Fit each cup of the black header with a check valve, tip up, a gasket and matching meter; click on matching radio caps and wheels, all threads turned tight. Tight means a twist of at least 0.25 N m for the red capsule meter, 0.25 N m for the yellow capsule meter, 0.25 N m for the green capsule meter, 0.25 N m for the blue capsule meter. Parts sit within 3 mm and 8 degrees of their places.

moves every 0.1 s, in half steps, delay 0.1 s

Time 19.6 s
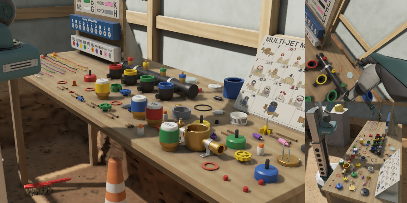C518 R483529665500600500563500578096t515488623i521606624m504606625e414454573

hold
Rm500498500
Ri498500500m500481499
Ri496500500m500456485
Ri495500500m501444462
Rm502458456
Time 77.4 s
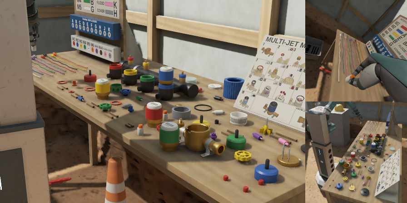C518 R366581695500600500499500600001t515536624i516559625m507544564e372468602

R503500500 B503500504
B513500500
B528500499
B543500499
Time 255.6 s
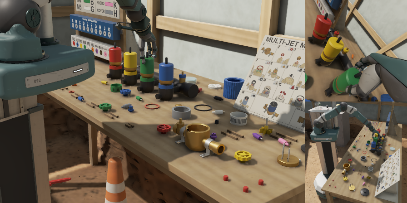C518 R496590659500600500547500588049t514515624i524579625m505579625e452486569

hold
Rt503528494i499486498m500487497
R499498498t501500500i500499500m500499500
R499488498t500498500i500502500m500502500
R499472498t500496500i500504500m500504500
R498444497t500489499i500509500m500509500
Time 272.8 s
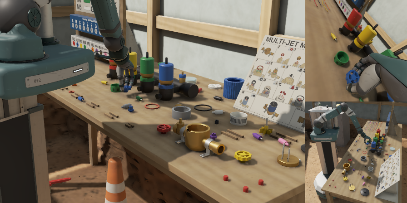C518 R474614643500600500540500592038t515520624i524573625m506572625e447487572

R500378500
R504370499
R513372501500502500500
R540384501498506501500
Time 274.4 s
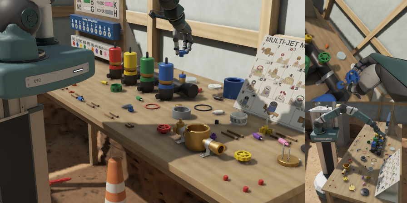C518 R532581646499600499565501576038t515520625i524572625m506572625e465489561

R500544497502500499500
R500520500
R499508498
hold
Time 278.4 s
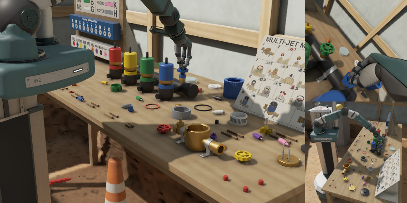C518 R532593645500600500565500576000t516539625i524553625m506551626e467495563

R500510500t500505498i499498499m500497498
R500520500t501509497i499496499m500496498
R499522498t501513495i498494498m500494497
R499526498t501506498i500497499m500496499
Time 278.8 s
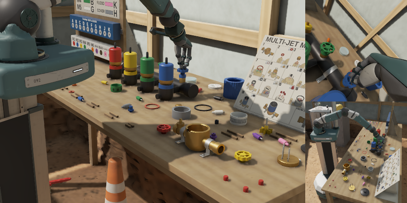C518 R532594645500600500565499576000t515541624i523551625m506549624e467496564

R499532498m500497499
R499538498
hold
Ri499499500
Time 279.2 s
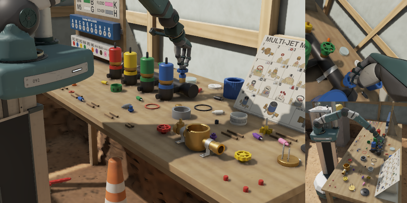C518 R532594645501600501565499576000t515541624i524550625m507548624e468496564

R500520500
R500506500
R500504500
R499504498
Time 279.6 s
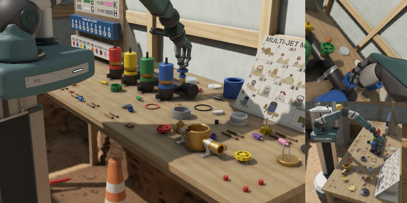C518 R532594645500600500565500576000t516541624i523551625m507548624e467496564

hold
R499504498
R499500498m499498500
R499482491t500497500i501506500m500507501
R496464481500502500500t499481501i502517501m502522502
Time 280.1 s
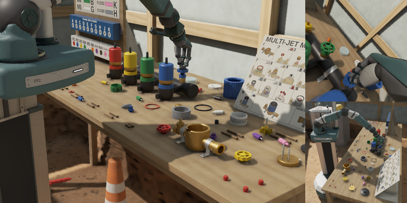C518 R532594645500600500565500576000t516541624i523551625m506549625e467495563

R490456453500504500500t499471501i501528501m501528501
R483464421500506500500t500474500i500524500m500527500
R478484395500510500500i499517499
R475506380500512500500
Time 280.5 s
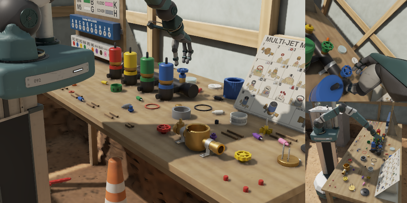C518 R529586634500600500567499574048t515515625i525577626m507578626e465484558

R475518373498512501500t500497500
R475522373498512501500
R475522373498514501500
R475522373498516501500
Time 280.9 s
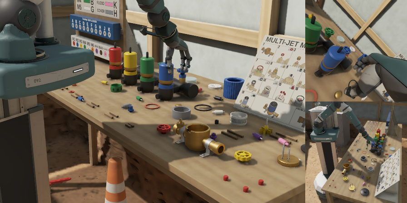C518 R524590608500600501574499568057t515510624i524583625m507583626e463472547

R476522372498516501500
R476522372498518501500
R476522372498518501500
R476522372498520501500
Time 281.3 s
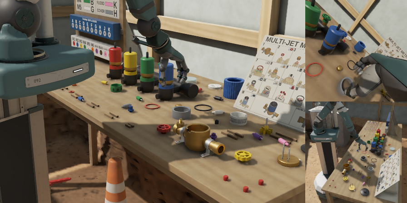C518 R518594583500600501581499558057t515510624i524583625m507583626e462465538

R478524370498522501500
R479522375500524500500
R482520390498522501500
R485516407498518501500
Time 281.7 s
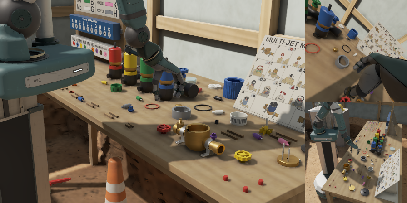C518 R513599557500600501589500545057t515510624i524583625m507583626e464463529

R489510434498514501500
R493506456499508498500
R498504477499504498500
R500502490
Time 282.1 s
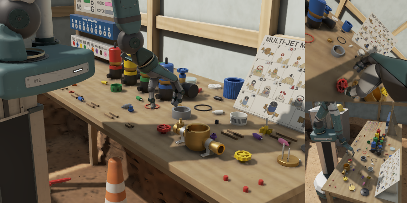C518 R511601546500600500593500537057t515510624i524583625m507583626e466462524

hold
hold
hold
hold
R502518499
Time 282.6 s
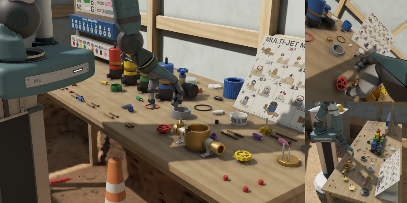C518 R511601545500600500593500537057t515510624i524583625m507583626e466462523

R502538499
R502558499500500503500
R500568500
R500564500500500500500
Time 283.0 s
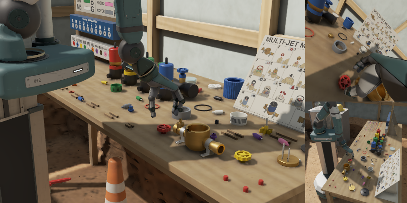C518 R511609545499600500593501537057t515510624i524583625m507583626e472468525

R500552500
R500534500
R499520498
R499508498
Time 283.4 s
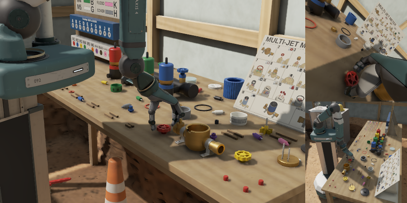C518 R511619545500600500593500537057t515510624i524583625m507583626e480478529

hold
R500500500
hold
Rt500506500i500495500m500495500
hold
Ri500495500m500495500
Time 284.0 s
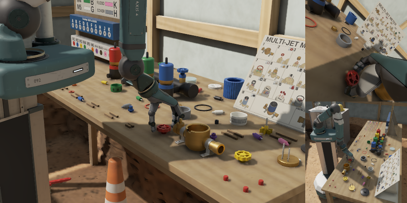C518 R511620545500600500593500537053t515513624i524580625m507581626e481479529

Rt500504500i500495500m500494500
Rt500504500i500495500m500494500
Rt500504500i500495500m500494500
Rt500504500i500495500m500494500
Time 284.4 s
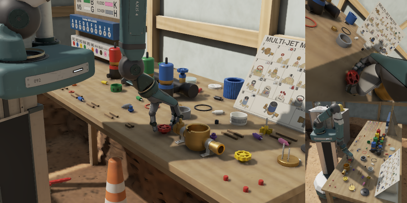C518 R511620545500600500593500537042t515518624i524574625m507574626e481479529

Rt500500499i500499500m500499500
Rt500506499i499498500m499497499
Rt501512498i499496499m499495498
R500498500t501516497i499494498m499493497
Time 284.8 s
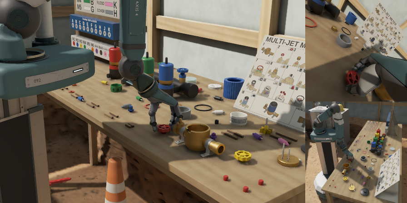C518 R511620545500600500593500537040t515518624i524573626m506572626e481479529

R500488500t501515498
R500474500t501515498i499493499m500492498
R500450500
R500428500t500515497
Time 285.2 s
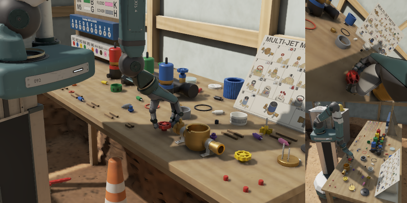C518 R511616545500600500593500537038t516519624i524573625m506572625e479477528

R506404505
R515392514500498500500
R533396533500496500500
R552412551500494500500
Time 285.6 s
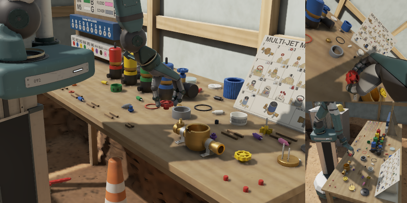C518 R513596547500600500593500537038t515519624i524572625m506572626e465462523

R570438570500492500500
R582458579500490500500
R585472584500490500500
R587478585500492500500
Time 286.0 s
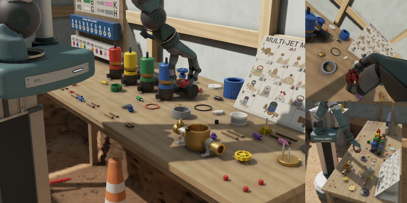C518 R528584561500600500590500543038t515519624i524572625m506572626e459458524

R587480585502492499500
R587480585502494499500
R585478584502494499500
R584478582502494499500
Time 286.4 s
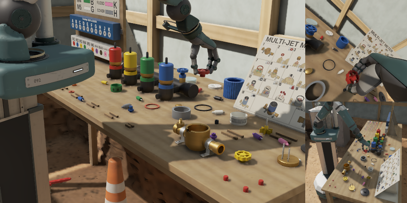C518 R546580578499600500588501548038t515519624i524572625m506572626e466465530

R574482572
R561486560502496499500
R540490542
R527492527
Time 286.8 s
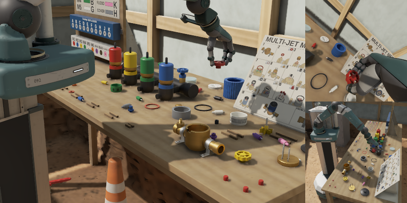C518 R561577592499600500586501550038t515519624i524572625m506572626e474475537

R514496512
hold
hold
hold
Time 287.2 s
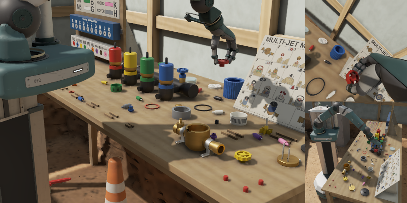C518 R563576595500600500586500550038t515519624i524572625m506572626e475478538

R500498500
B499500499
B493500492
B482500478
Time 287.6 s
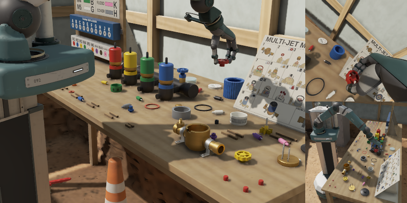C518 R563576594500600500587500550038t515519624i524572625m506572626e475478538

B468501464
R497498500 B456501455
B447502445
R499500498 B442502436
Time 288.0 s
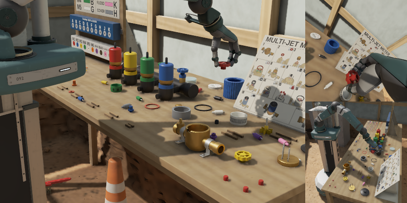C518 R562576583500600500592500539038t515519624i524572625m506572626e469478538

B440503431
B440503430
B444503434
B452502443
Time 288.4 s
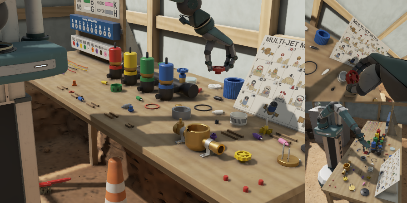C518 R554576566500600500598500519038t515519624i524572625m506572626e455478541

B462501455
B474500470
R502500499 B488500486
R501500504 B498499500
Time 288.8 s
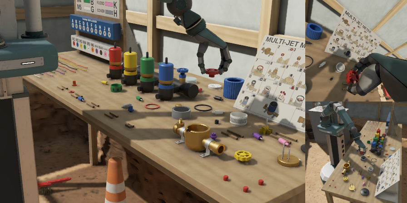C518 R549576558500600500600500508038t515519624i524572625m506572626e446478545

B501499509
B501499519
R498498501 B500499530
R500498503 B500499540
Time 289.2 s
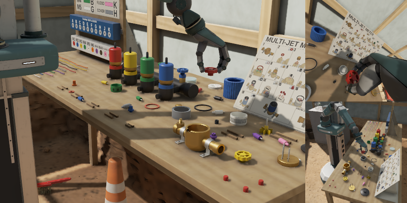C518 R549576565500600500599500512038t515519624i524572625m506572626e445478548

R500500500 B500499549
R498500501500498500500 B500499558
R498500501 B500499566
B500500572
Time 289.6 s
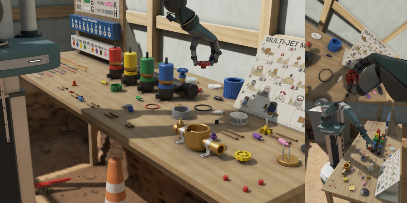C518 R546576587500600500597500524038t515519624i524572625m506572626e446478558

B500500577
R500500500 B500500581
B500500584
R498498501 B500500586
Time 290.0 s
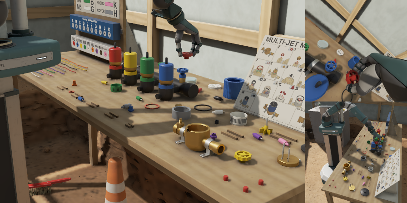C518 R532576630500600500588500548038t515519624i524572625m506572626e443478574

B499500586
B499500584
B500500583
B500500579
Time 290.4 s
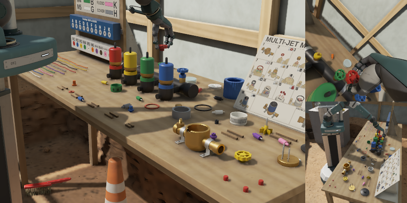C518 R508576667500600500574500567038t515519624i524572625m506572626e435478591

B500500575
B500500569
B500500562
R502500499 B500500553
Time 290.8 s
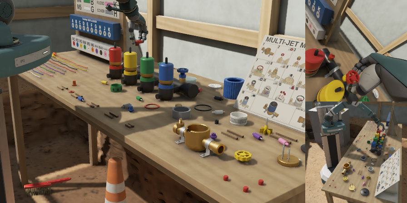C518 R482576693500600500558500581038t515519624i524572625m506572626e426478604

B500500545
R502500499 B500500536
B500500527
B500500516
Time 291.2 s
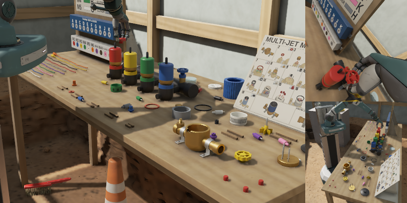C518 R464576706500600500548500588038t515519624i524572625m506572626e418478612

R502498496
hold
hold
R500500500500500500500
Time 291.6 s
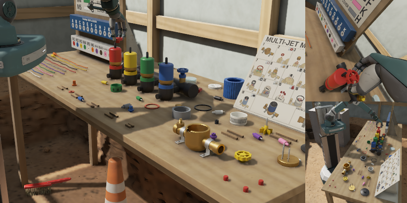C518 R461576707500600500546500589038t515519624i524572625m506572626e417478613

hold
R500500500
hold
Rt500514497i499492498
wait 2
